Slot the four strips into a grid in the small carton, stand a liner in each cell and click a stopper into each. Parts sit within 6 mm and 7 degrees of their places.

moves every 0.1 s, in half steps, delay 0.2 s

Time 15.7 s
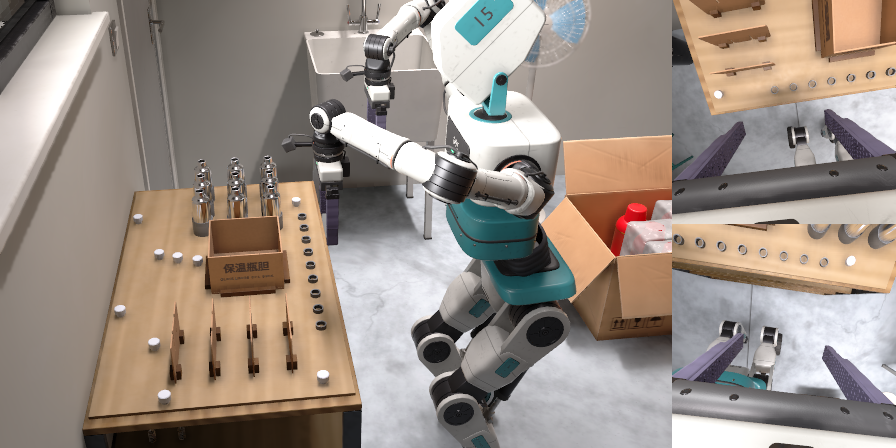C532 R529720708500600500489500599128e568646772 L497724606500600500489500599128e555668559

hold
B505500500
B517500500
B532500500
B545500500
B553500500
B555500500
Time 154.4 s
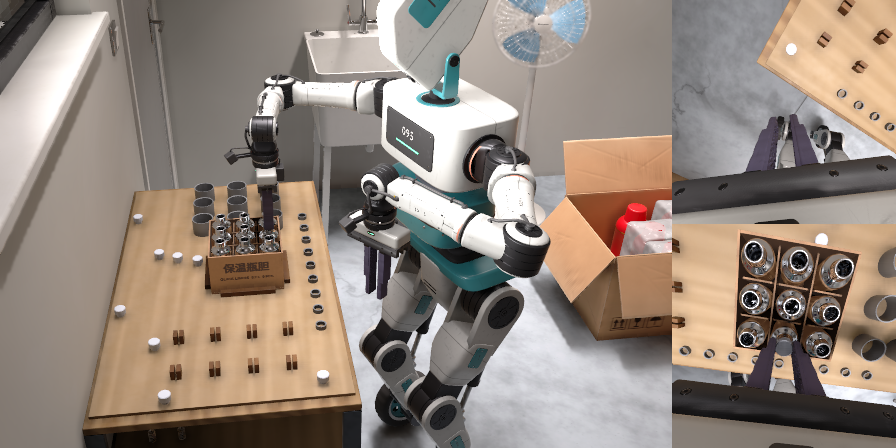C532 R458754659500600500488500599025e464692734 L522742568500600500426500567020e583687526

R503530506
R503524506502500498500
R502514504
R502506504500500500500
R500502502
R500500502
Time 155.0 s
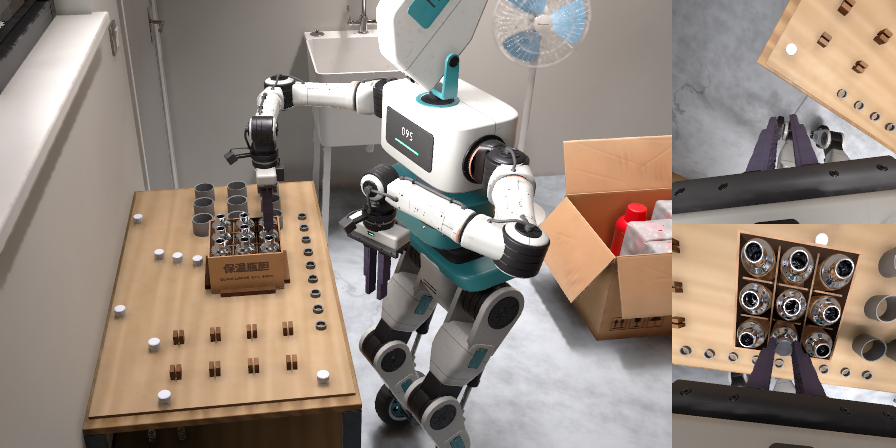C532 R458754659500600500488500599026e464692734 L522743568500600500426500567020e583687526

hold
hold
hold
R500500500500500500523
hold
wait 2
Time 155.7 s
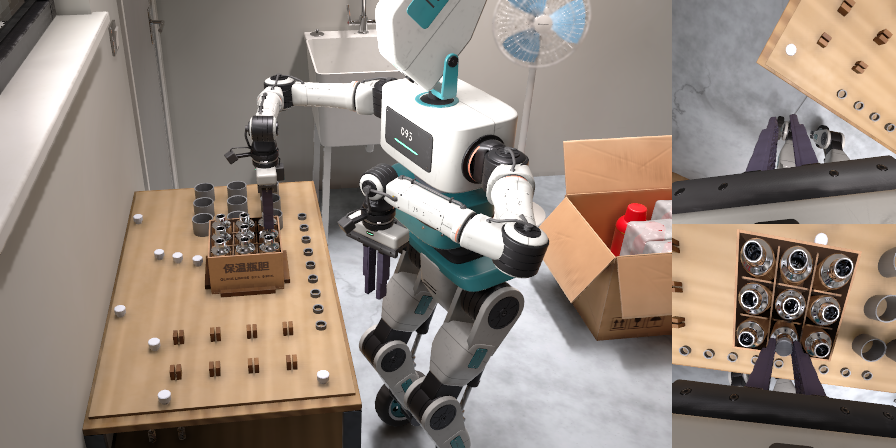C532 R458754660500600500488500599026e464692734 L522742568500600500426500567020e583687526

hold
hold
R500490500
R500472500
R492458501
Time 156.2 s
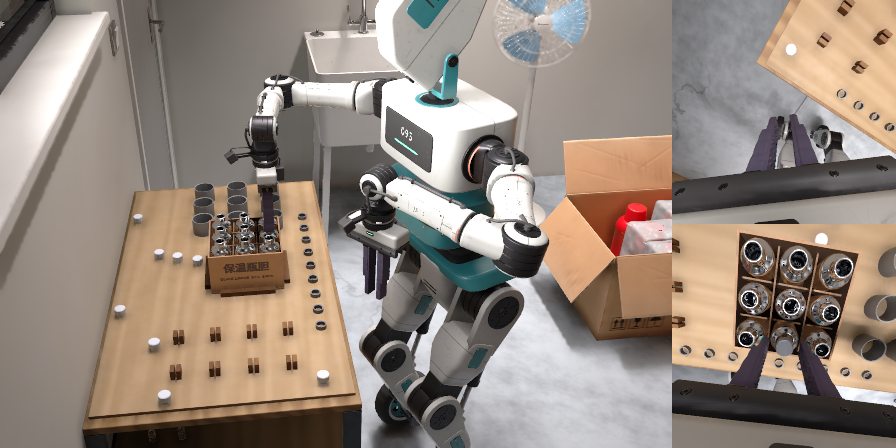C532 R458753660500600500488500599049e464692734 L522742568500600500426500567020e583687526

R476454503
R454462506
R426478507
R410492509
R403496510
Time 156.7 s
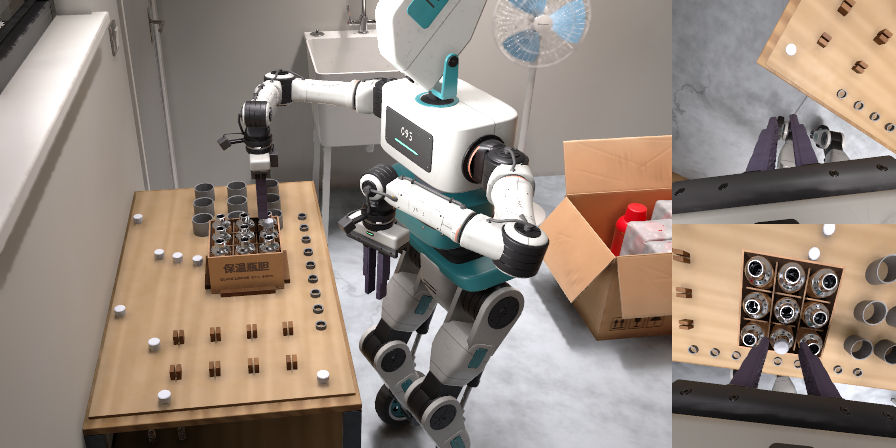C532 R448743661500600500488500599049e463688733 L522742568500600500426500567020e583687526

R401500513
R401504513e491494473
R407520510e492496469
R414544509
R432568507
